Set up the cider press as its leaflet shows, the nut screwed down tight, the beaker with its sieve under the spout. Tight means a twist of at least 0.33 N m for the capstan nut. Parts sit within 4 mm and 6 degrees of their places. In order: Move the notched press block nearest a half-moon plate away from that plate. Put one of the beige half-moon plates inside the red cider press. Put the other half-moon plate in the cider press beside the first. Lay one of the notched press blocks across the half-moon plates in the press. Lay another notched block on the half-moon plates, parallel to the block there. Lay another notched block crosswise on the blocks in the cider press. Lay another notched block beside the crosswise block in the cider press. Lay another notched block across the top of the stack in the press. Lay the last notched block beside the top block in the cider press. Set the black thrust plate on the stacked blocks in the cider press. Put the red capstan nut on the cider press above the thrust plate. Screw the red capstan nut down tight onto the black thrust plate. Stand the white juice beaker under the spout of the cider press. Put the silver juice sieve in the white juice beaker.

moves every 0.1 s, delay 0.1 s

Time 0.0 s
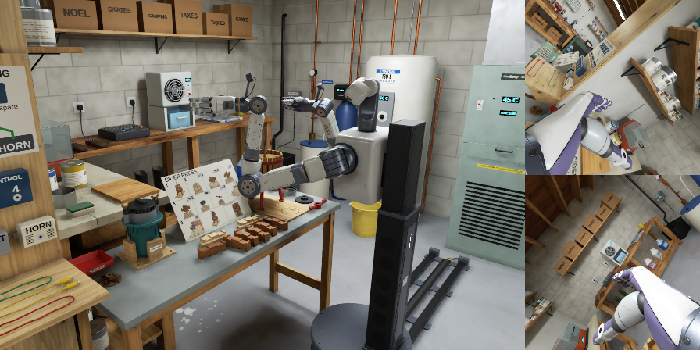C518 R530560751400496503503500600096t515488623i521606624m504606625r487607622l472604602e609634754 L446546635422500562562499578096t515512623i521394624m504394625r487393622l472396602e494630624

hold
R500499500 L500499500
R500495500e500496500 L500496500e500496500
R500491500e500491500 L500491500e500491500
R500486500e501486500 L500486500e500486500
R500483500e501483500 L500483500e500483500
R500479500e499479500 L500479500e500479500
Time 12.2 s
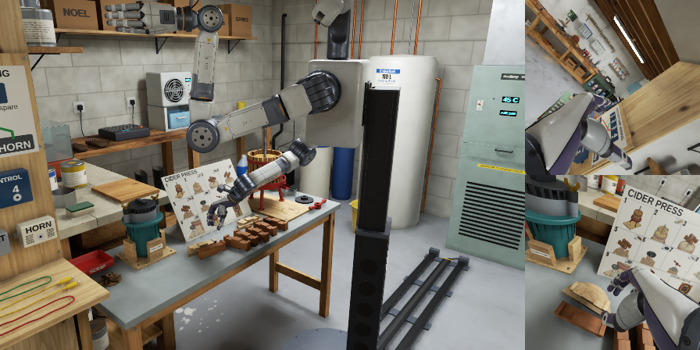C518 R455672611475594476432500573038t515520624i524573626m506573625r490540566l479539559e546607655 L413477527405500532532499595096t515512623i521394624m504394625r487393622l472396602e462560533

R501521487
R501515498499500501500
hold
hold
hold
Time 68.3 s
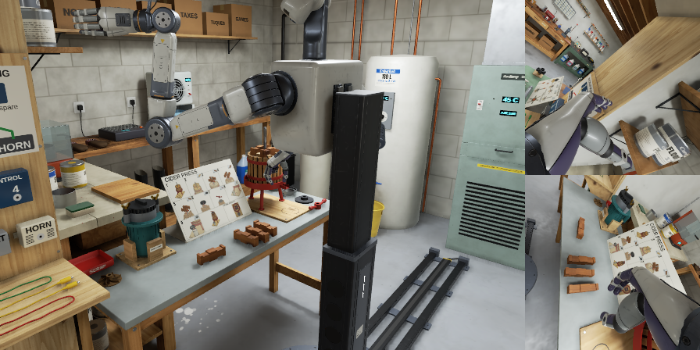C518 R519639660508599512404511476042t515519624i524575625m506575625r490540566l479539560e620586653 L382477557421500561561499579096t515512623i521394624m504394625r487393622l472396602e430560546

R466528460510477502500
R466530460509477503500
R467531461508478504500
R469533463507480504500
R471536465506482504500
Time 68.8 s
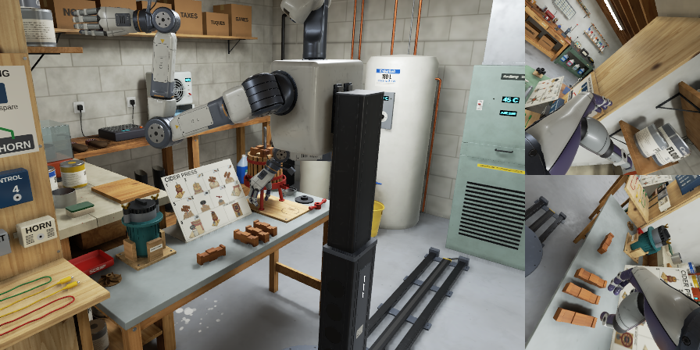C518 R500655639495595530421514440042t515519624i524575625m506575625r490540566l479539560e603599647 L382477557421500561561499579096t515512623i521394624m504394625r487393622l472396602e430560546

R474540469506483504500
R480541477505486504500
R489537486503490503500e487508490
R497528495501495502500
R501516499
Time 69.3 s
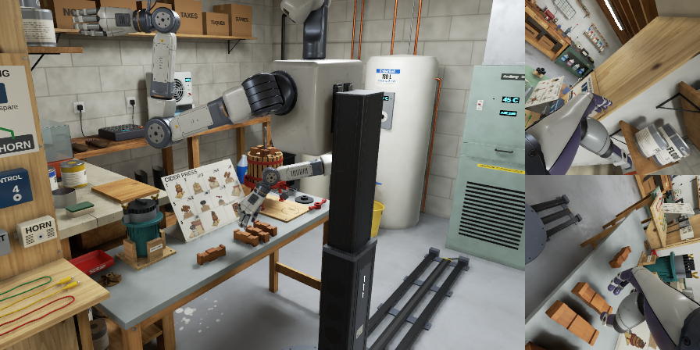C518 R489675627481592535437516424042t515519624i524575625m506575625r490540566l479539560e590607640 L381477557421500562562499579096t515512623i521394624m504394625r487393622l472396602e430560546

hold
hold
hold
R499509501
R499518501
R499521501
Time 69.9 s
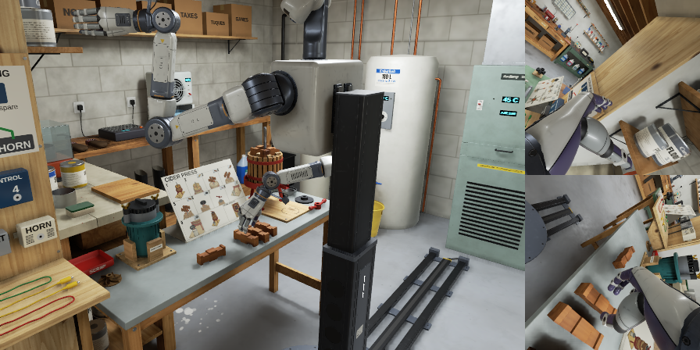C518 R489680627480592535438516423042t515519624i524575625m506575625r490540566l479539560e588607639 L382477557421500562562499579096t515512623i521394624m504394625r487393622l472396602e430560546

R500518501t500504500i500496500m500496500
R500514500t500506500i500498500m500498500r500500499l500500499
R500510500t500503500i500497500m500497500r500499500l499500500
Rt500507499i500497500m500497500r500500499l500500499
R500501500t500499500i500501500m500501500r500500501l500500501
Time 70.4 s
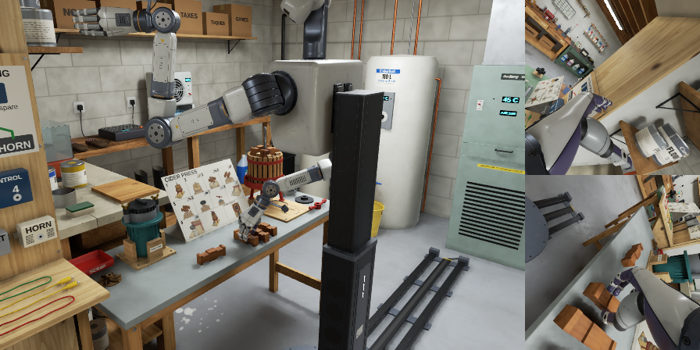C518 R489688627480592535438516423034t515523624i523572625m506572625r490540566l479539559e586608638 L382477557421500562562499579096t515512623i521394624m504394625r487393622l472396602e430560546

Ri500500501m500500501
Rt500502500i500496500m500496500
Rt500503500
Ri500494500m500495500
Rt500498500i500499500m500495500
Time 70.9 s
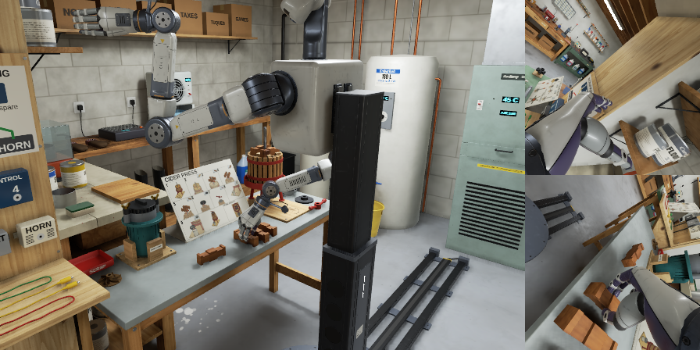C518 R489688627480592535438516423028t515526624i524568625m506568625r490540567l478539560e586608638 L382477557421500562562499579096t515512623i521394624m504394625r487393622l472396602e430560546

Rm500495500
Rt500505499i500497499m500499499r500500499l500500499
Rt501517496i499492498m500496498r500500497l501500497
Rt502525493i499488497m499492496
Rt502523493m499490496r500500497l501501497
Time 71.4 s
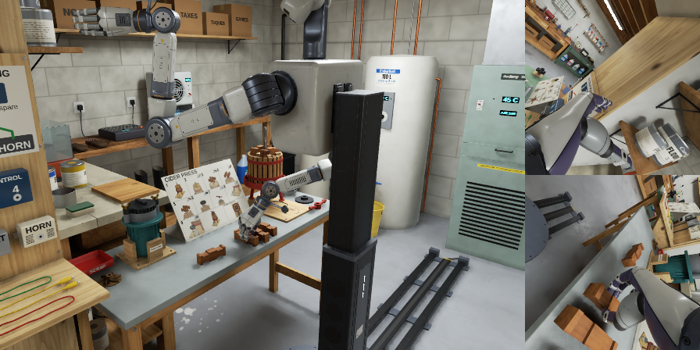C518 R489688627480592535438516423024t515527624i524566625m507565625r490540565l479539558e586608638 L382477557421500562562499579096t515512623i521394624m504394625r487393622l472396602e430560546

Rt502522493i498487496r500500497l501500497
Rm500489496r500500497l500500498
Rr500500497l500500498
Rr500500497l500500498
R500493500
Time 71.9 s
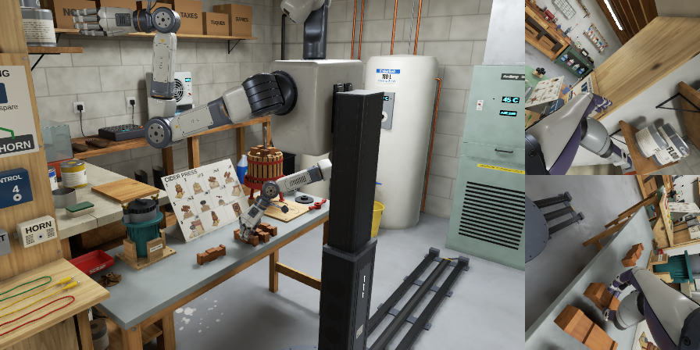C518 R489688627480592535438516423023t515527624i523566625m506565625r490540561l479539555e586608638 L382477557421500562562499579096t515512623i521394624m504394625r487393622l472396602e430560546

R500480500r500501498l500501498
R500465506
R501452514
R503447525r500501499l500501499e512486523
R504448534
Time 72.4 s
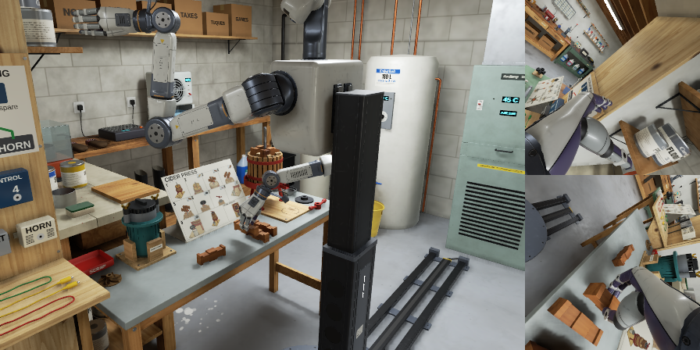C518 R490672631480591535438516423023t515527624i523566625m507565625r490541558l479540552e591604645 L382477557421500562562499579096t515512623i521394624m504394625r487393622l472396602e430560546

R505452539
R504455542r499501499l500501499
R505456545
R505457546
R505459546
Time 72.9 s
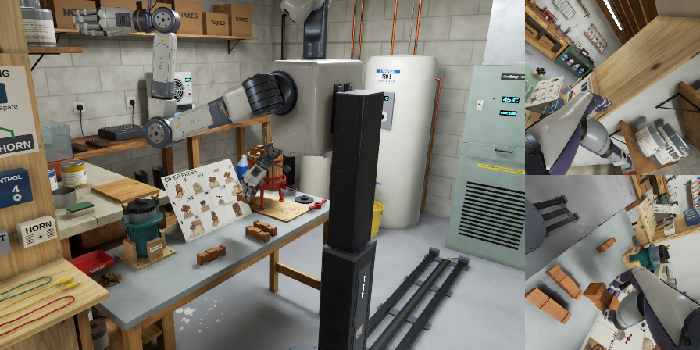C518 R492649651480592535438516423023t515527624i523566625m507565625r490542556l478542551e595594658 L382477557421500562562499579096t515512623i521394624m504394625r487393622l472396602e430560546

R506460547
R506460549
R506462549
R506463549
R506463550e498482514
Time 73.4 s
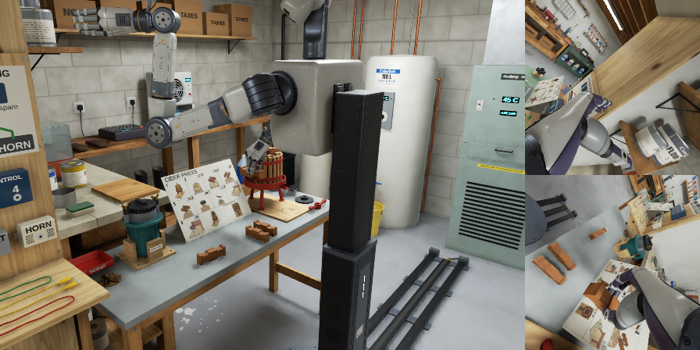C518 R494627676480592535438516423023t515527624i523566625m507565625r490542556l478542551e597580671 L382477557421500562562499579096t515512623i521394624m504394625r487393622l472396602e430560546

R507465550e495485512
R508465552
R508467553
R508470553
R510477553
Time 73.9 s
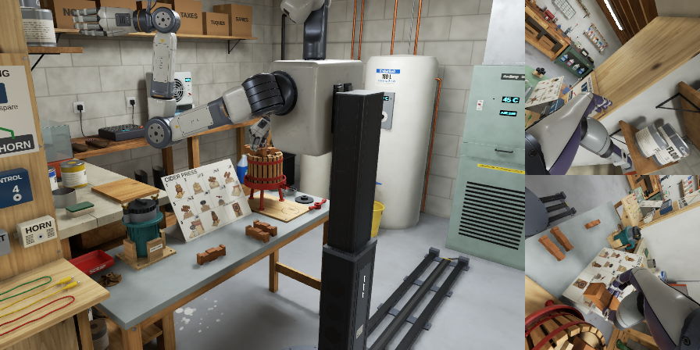C518 R498607706480592535438515423023t515527624i523566625m507565625r490542556l478542551e593570679 L382477557421500562562499579096t515512623i521394624m504394625r487393622l472396602e430560546

R512486553
R512501542
R510513526
R507516513
R503508504
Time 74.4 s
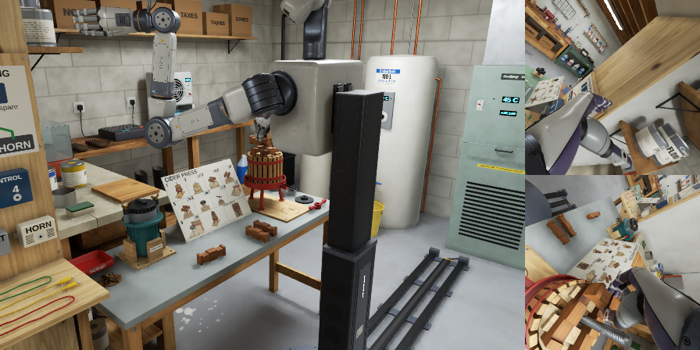C518 R504606728480592534438515423023t515527624i523566625m507565625r490542556l478542551e587567682 L382477557421500562562499579096t515512623i521394624m504394625r487393622l472396602e430560546

hold
R500500499
hold
R500501500499501501500
R499502500498501503500
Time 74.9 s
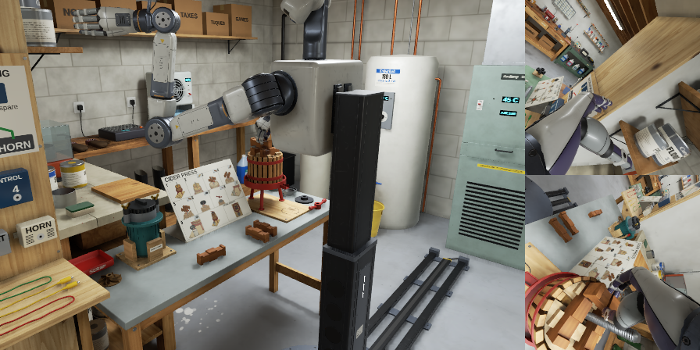C518 R504607728480592535437516424023t515527624i523566625m507565625r490542556l478542551e587567681 L382477557421500562562499579096t515512623i521394624m504394625r487393622l472396602e430560546

R499503500498500503500
R500503500
R500503500
R500504500
R500505500
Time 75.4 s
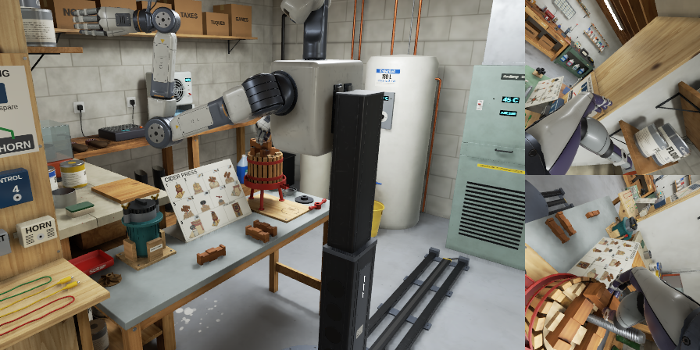C518 R504608728478592533437512423023t515527624i523566625m507565625r490542556l478542551e587568681 L382477557421500562562499579096t515512623i521394624m504394625r487393622l472396602e430560546

R500506500
R500506500
R500505500t503522493m499489495r500501499
R500504500
hold
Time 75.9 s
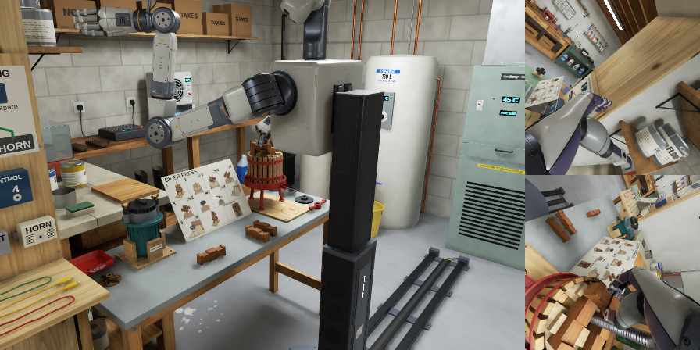C518 R504611728478592533437512423023t515527624i523566625m506565625r490542556l478542551e587569680 L382477557421500562562499579096t515512623i521394624m504394625r487393622l472396602e430560546

hold
Rt502511497i500494498m500495498
Rt501500500i501500500m501500500
Rt500498500i500502500m500502500
Rt500497500i499504500m500504500
Rt500495500i499506500m499507500r500499502l500499501
Ri500505500m500506500r500498506l501497503
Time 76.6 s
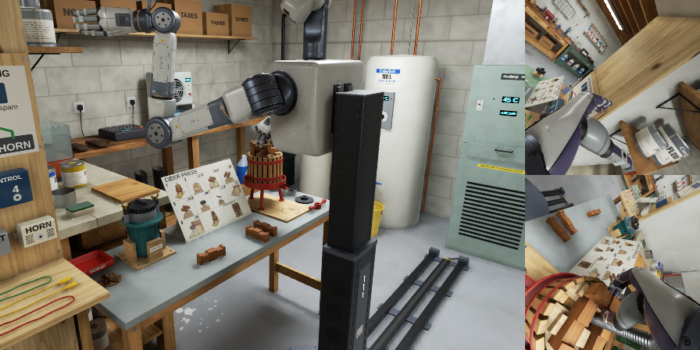C518 R504612728478592533437512424030t515524624i523569625m506568625r490543556l478542551e587570680 L382477557421500562562499579096t515512623i521394624m504394625r487393622l472396602e430560546

Rt500498500r500499504l500499504
Rr500498504l501498504
R502493498r500499505l501499505
R505481495
R508476488499504500500t500498500i500502500m500502500r500501503l500501503
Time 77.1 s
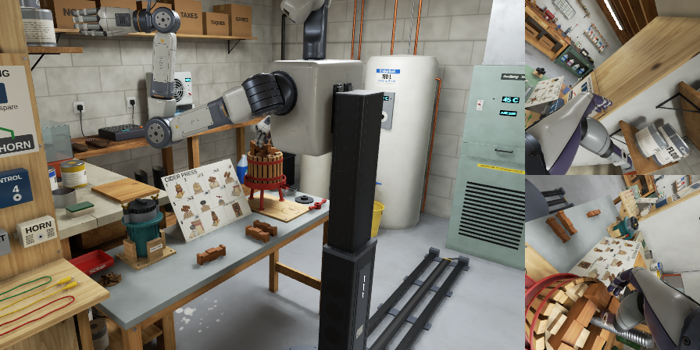C518 R505608727478592533437512424037t515521624i523573625m506573625r490540564l479539558e589568681 L381477557421500562562499579096t515512623i521394624m504394625r487393622l472396602e430560546

R508480476497511499500r500500502l500500501
R506491465495520497500l500500501
R503503457494528496500
R501512456492532497500
R500516459491533498500
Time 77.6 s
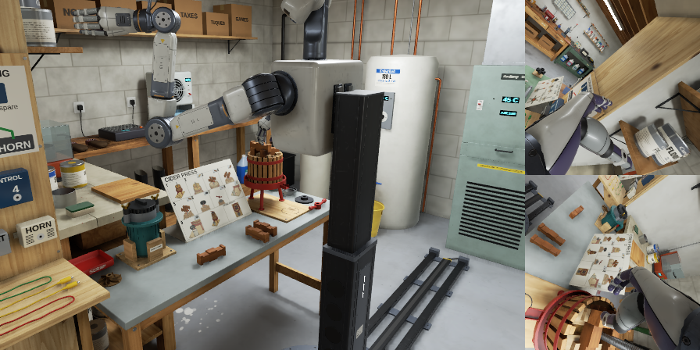C518 R508605711493595531415511448041t515519624i523575625m506575625r490540566l479539559e601567678 L382477557421500562562499579096t515512623i521394624m504394625r487393622l472396602e430560546

R499518464491534499500
R499520467491534500500
R499521470491534501500
R499521471491535501500
R499522472491535502500
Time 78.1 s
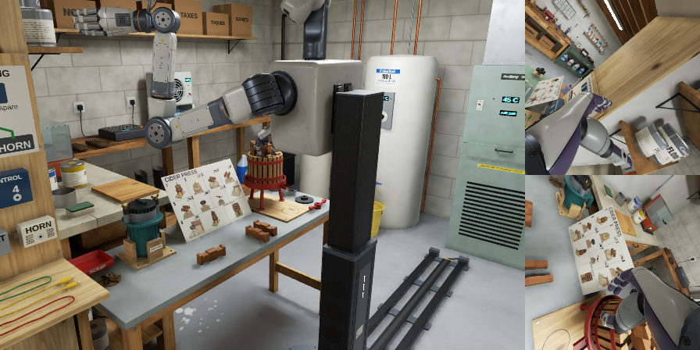C518 R509615692509599515400508506041t515519624i523575625m506575625r490540566l479539559e609570673 L382477557421500562562499579096t515512623i521394624m504394625r487393622l472396602e430560546

R499523473492535504500
R500523475493535505500
R500523477493534506500
R500524477494533506500
R501526476495534506500
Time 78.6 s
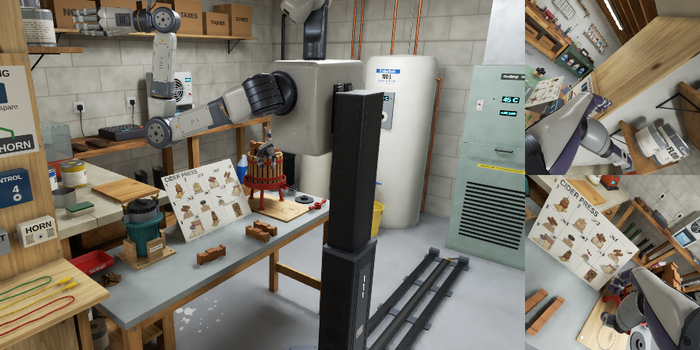C518 R509629676502600494427505568041t515519624i523575625m506575625r490540566l479539559e609589657 L382477557421500562562499579096t515512623i521394624m504394625r487393622l472396602e430560546

R501526478496534507500
R501528477497535508500
R501529478498534508500
R501531478499533508500
R502533478500534508500
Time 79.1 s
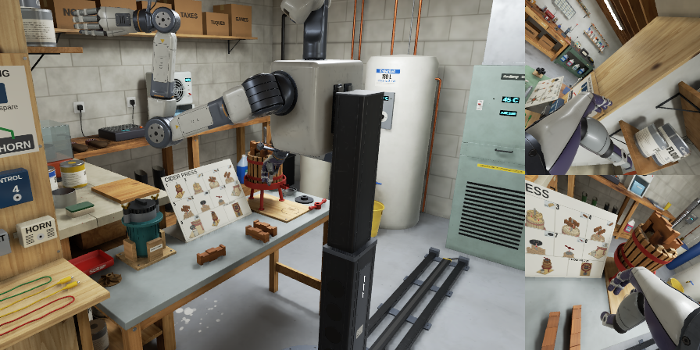C518 R509644665482598493480503598041t515519624i523575625m506575625r490540566l479539559e605606630 L382477557421500562562499579096t515512623i521394624m504394625r487393622l472396602e430560546

R502534478501534508500e484518442
R502537477502535508500e482512447
R503539477504534508500e482508464
R504542478505533507500e483506482
R506546480505533507500e480505494
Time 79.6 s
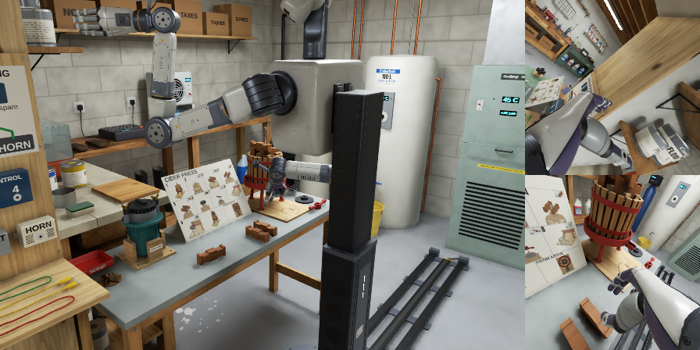C518 R510664653469594513541501591041t515519624i523575625m506575625r490540566l479539559e597613607 L382477557421500562562499579096t515512623i521394624m504394625r487393622l472396602e430561546

R506543485504528506500e480504501
R505536490503518503500e484503502
R504522496502508501500
R502510498
hold
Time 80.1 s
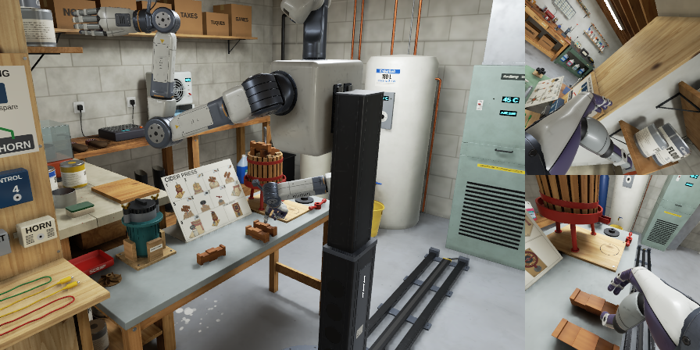C518 R513679649469591527565499576041t515519624i523575625m506575625r490540566l479539559e590614607 L381477557421500562562499579096t515512623i521394624m504394625r487393622l472396602e430560546

R500499500499500500500
hold
hold
R500509501500501500500
R500518502
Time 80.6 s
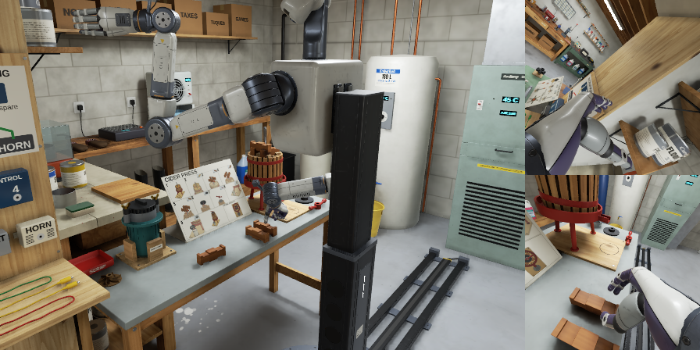C518 R513680649469591527566500575041t515519624i523575625m506575625r490540566l479539559e589614607 L382477557421500562562499579096t515512623i521394624m504394625r487393622l472396602e430560546

R499521501
R500519500t500503500i500496500m500496500
R500515500t500506500i500498500m500498500r500500499
R500510500t500503500i500497500m500497500r500501500
Rt500507499i500497499m500497499r500500499l500500499
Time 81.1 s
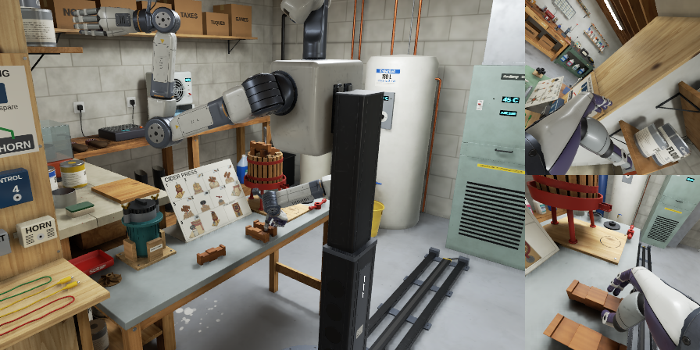C518 R513689650469591527566500575034t515523624i523572625m506572625r490540566l479539559e586615607 L382477557421500562562499579096t515512623i521394624m504394625r487393622l472396602e430560546

R500501500t500499500i500501500m500500501r500500501l501500500
Rt500506499i500497499m500497499r500500499l500500499
Rt501512497i500494499m500494498r500500497l501500497
Rt502520495i499490498m500490497
Rt502518494i499491498m499491497r500500497
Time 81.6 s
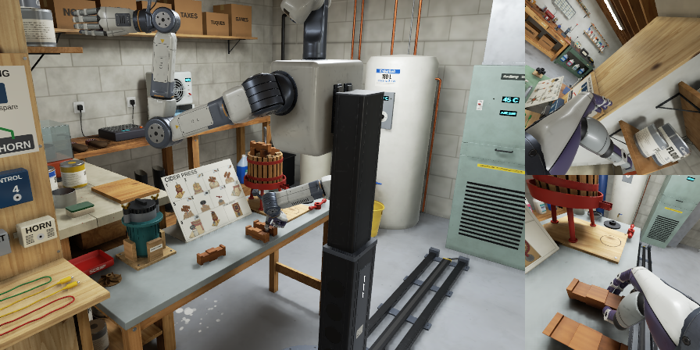C518 R512690650469591527566500575024t515529623i524568624m506569624r490540564l479539557e586615607 L382477557421500562562499579096t515512623i521394624m504394625r487393622l472396602e430560546

Rt501518495i499490498m499490497r500500497l501500498
Ri499489498m499489497l500501498
Rt502518494r500500497l500500498
Rt502519494m500490497l500500498
Rr500501497l500501498
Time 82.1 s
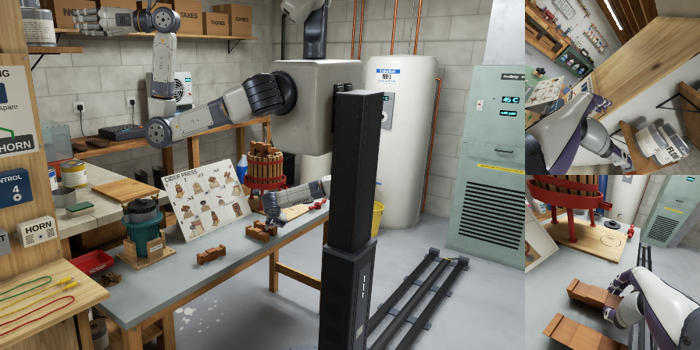C518 R513690650469591527566500575023t515530623i523567625m506567625r490540559l479539554e586615607 L382477557421500562562499579096t515512623i521394624m504394625r487393622l472396602e430560546

hold
R500493500
R500481500t502520493r500501499l500501499e508499502
R504469505e515498505
R510460513e521496508
R516455522r499501499e525494511
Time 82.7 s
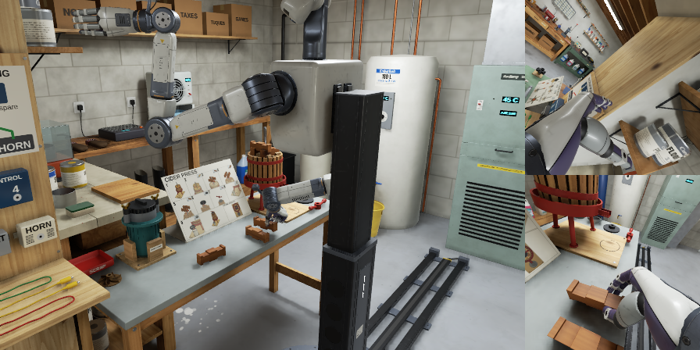C518 R514680651469591527566500575023t515530623i523567625m506568625r490542557l478541551e592614608 L381477557421500562562499579096t515512623i521394624m504394625r487393622l472396602e430560546

R520453528e526493515
R522454530e526492517
R523454531e524491519
R523454532e522490520
R522455533e519490521
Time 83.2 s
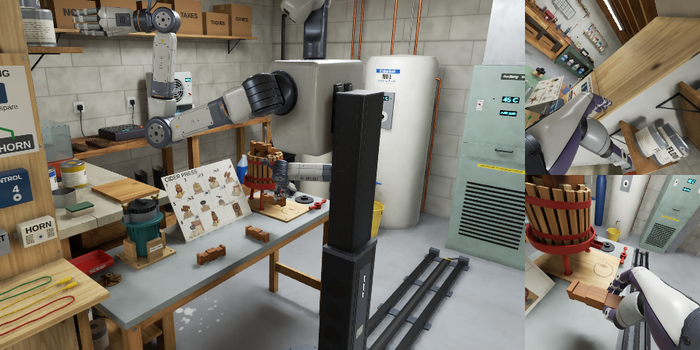C518 R523657665469591527566500575023t515530623i523567625m506568625r490542556l478541551e603610616 L382477557421500562562499579096t515512623i521394624m504394625r487393622l472396602e430560546

R522455534e517489522
R521456534e515488523
R520457536e512487525
R519457538e510487526
R517458539e506488527
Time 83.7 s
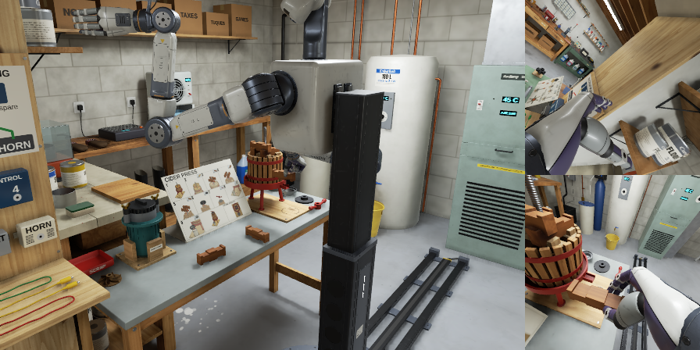C518 R535633683469591527566500575023t515530623i523567625m506568625r490542556l478541551e611604628 L382477557421500562562499579096t515512623i521394624m504394625r487393622l472396602e430560546

R514459540e502488529
R510460543e497488531
R506462546e492487532
R500466549e486487534
R493471550e479488535
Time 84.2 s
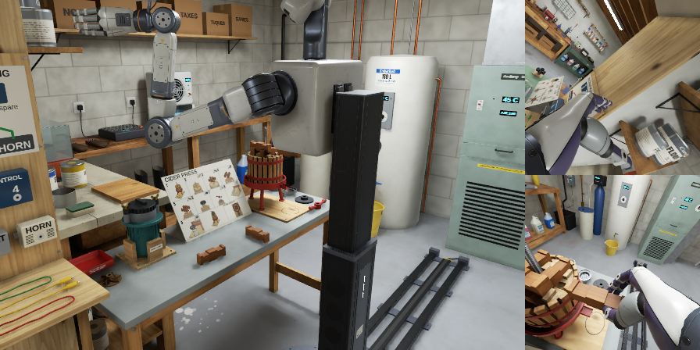C518 R541612706469591527566500575023t515530623i523567625m506568625r490542556l478541551e611597644 L382477557421500562562499579096t515512623i521394624m504394625r487393622l472396602e430560546

R484478550e472489535
R473486549e464490533
R465496543e459493527
R458506536e455496520
R461513525e462498511
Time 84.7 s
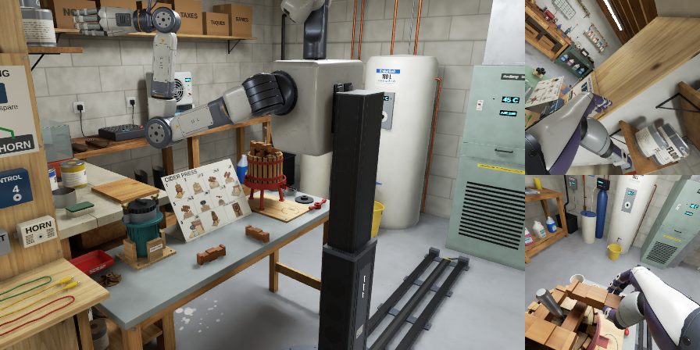C518 R530602732469591526566501575023t515530623i523567625m506568625r490542556l478541551e594592662 L382477557421500561561499579096t515512623i521394624m504394625r487393622l472396602e430560546

R471515514
R484512505
R493507501501500500500
hold
hold
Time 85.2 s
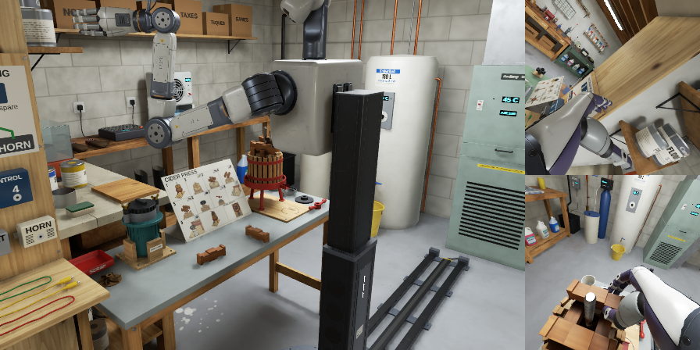C518 R517608739470591527566500575023t515530623i523567625m506568625r490542556l478541551e582591664 L382477557421500562562499579096t515512623i521394624m504394625r487393622l472396602e430560546

hold
hold
R500500499
R500502499502500502500
R500503498504500503500
R501503498
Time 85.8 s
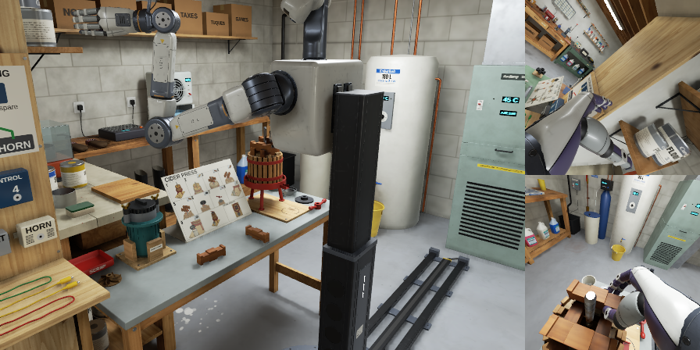C518 R517608739469591528566500575023t515530623i523567625m506568625r490542556l478541551e582592664 L382477557421500562562499579096t515512623i521394624m504394625r487393622l472396602e430560546

R500502500
R500504500t501519494i499489497r500501499
R500505500
R500506500
R500505500
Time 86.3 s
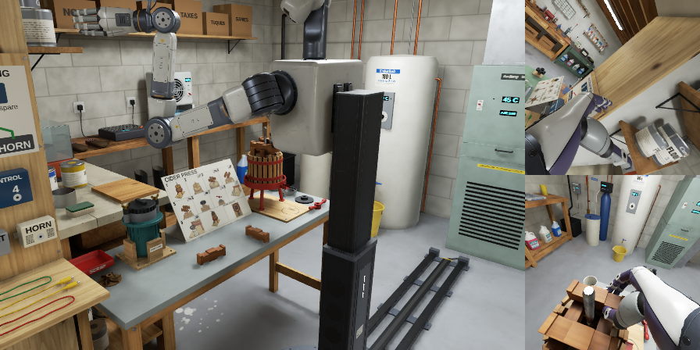C518 R517610739467589530566499575023t515529623i524567625m506568625r490543556l478541551e583593662 L382477557421500562562499579096t515512623i521394624m504394625r487393622l472396602e430560546

R500505500
R500506500
hold
hold
hold
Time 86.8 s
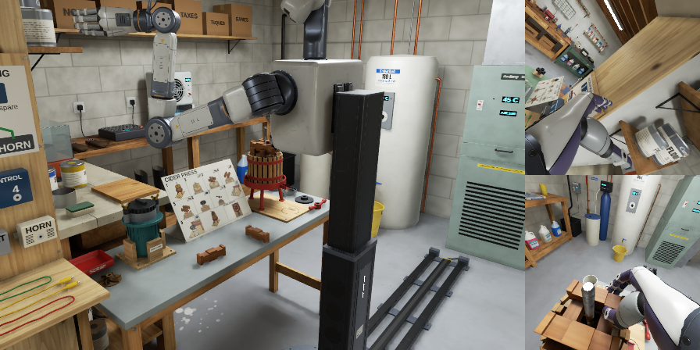C518 R517613739467589530566499575023t515529623i524567625m506567625r490543556l478541551e583594661 L382477557421500562562499579096t515512623i521394624m504394625r487393622l472396602e430560546

Rt501510498i499495499m500495499
Rt499500500i500499500m500499500
Rt500498500i500502500m500502500
Rt500496500i500504500m500504500
Rt500496500i500504500m500504500
Rt500496500r500500501
Rt500497500r500499502l500499504
Rt500497500r500498506l500499503
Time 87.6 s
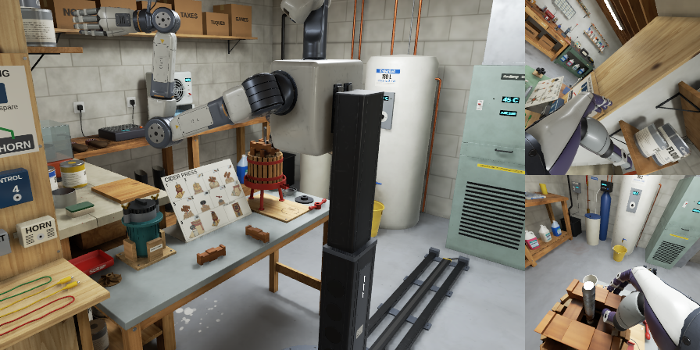C518 R517613739467590530566499575034t515524624i524572625m506572625r490543556l478541551e583594661 L382477557421500562562499579096t515512623i521394624m504394625r487393622l472396602e430560546

R502493498r500499504l501498506
R505481496i500501500r500497504l501499504
R508476488500495499500t500497501i500503500m500502500r500498503l501499504
R508479476498487497500r500499503l500500502e525494501
R507490463496479495500m500502500e535495497
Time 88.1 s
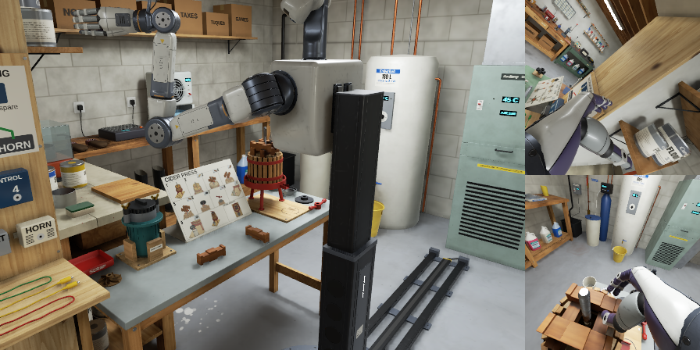C518 R519605735467590528562498578039t515520624i524574625m506574625r490539563l479539559e589592662 L381477557421500562562499579096t515512623i521394624m504394625r487393622l472396602e430560546

R505502453496473493500r500501502e541495492
R502512450496468492500
R498517453496467491500
R495521457497466491500
R494523460498466491500
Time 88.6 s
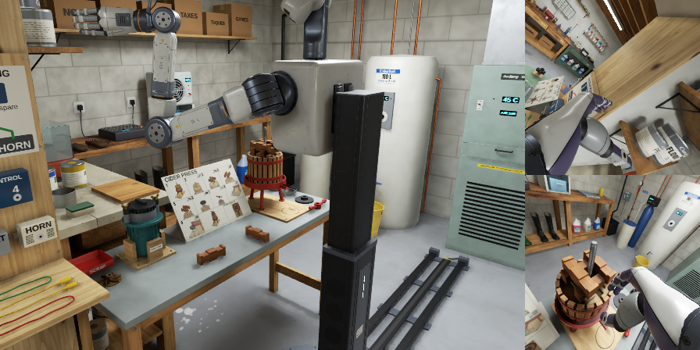C518 R521609710472596506513498599042t515519625i524575625m506575625r490540566l478539559e609588658 L382477557421500562562499579096t515512623i521394624m504394625r487393622l472396602e430560546

R494523462500467491500e525484500
R493523463501467491500e520483503
R492525465502466491500
R491525467503467492500
R491526467505466492500
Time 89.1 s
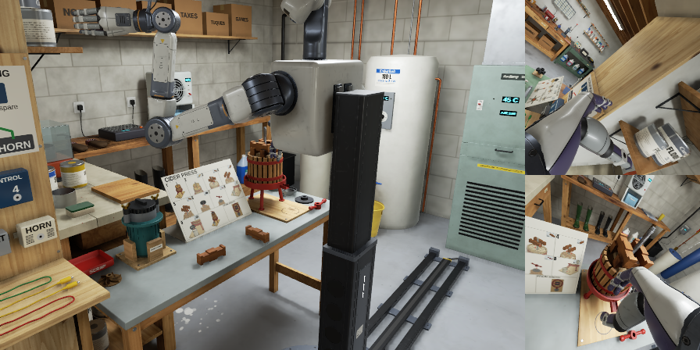C518 R518622690489599495453499588042t515519625i524575625m506575625r490540566l478539559e618581659 L382477557421500562562499579096t515512623i521394624m504394625r487393622l472396602e430560546

R491526468506466493500
R491526469506467494500
R491527468507467495500
R491527469508467496500
R491528469508467497500
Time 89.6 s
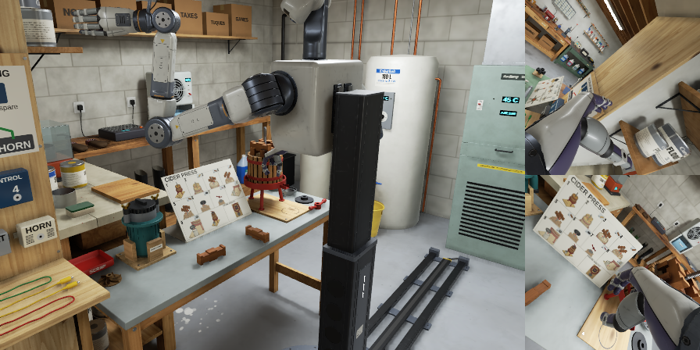C518 R514636672502600506410499544042t515519625i524575625m506575625r490540566l478539559e618579661 L382477557421500562562499579096t515512623i521394624m504394625r487393622l472396602e430560546

R491529469508467498500
R492530468509467499500
R492531467509467500500
R492533466509467501500
R492534465509467502500
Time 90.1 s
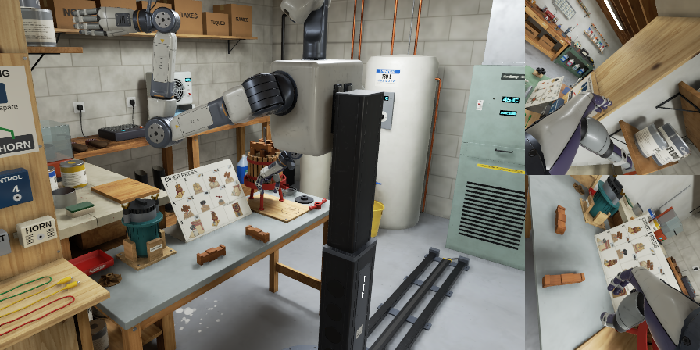C518 R510652656496597523401500484042t515519625i524575625m506575625r490540566l478539559e612583662 L382477557421500562562499579096t515512623i521394624m504394625r487393622l472396602e430560546

R492537463509467504500
R492539462508468505500
R494540463507470504500
R496536470505477504500
R498528483502487503500
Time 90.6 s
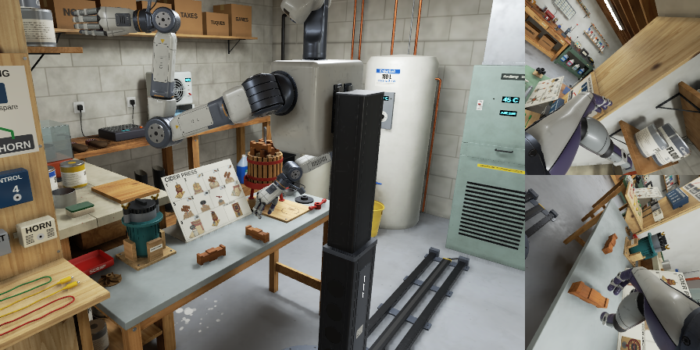C518 R505673636474592529427501432042t515519625i524575625m506575625r490540566l478539559e601588663 L382477557421500561561499579096t515512623i521394624m504394625r487393622l472396602e430560546

R500518493500495501500
R501508499
R500502500500500500500
hold
hold
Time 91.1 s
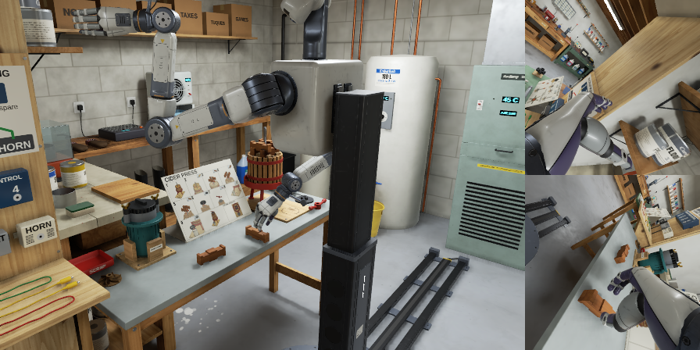C518 R505679633470591528432500427042t515519625i524575625m506575625r490540566l478539559e599590662 L382477557421500562562499579096t515512623i521394624m504394625r487393622l472396602e430560546

R499508500
R499517501
R499521501
R500520500t500504500i500496500m500496500
R500515500t501508499i500497500m500497500
